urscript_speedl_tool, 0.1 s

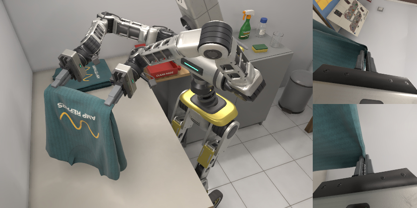R -339 516 651, -42 23 -88, -10 -97 -21, 4. L -148 515 559, -42 23 -88, -10 -97 -21, 7. Base. Camera 1748, -1 68 73, 100 1 0

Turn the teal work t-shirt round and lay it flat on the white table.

speedl(in_tool([-0.031, -0.002, -0.006, -0.30, -0.18, 0.01]), a=5) # right
rq_move(251) # right
speedl(in_tool([-0.032, 0.002, 0.032, -0.31, -0.16, 0.01]), a=5) # left
rq_move(237) # left
set_base([0.000, 0.000, 0.00])
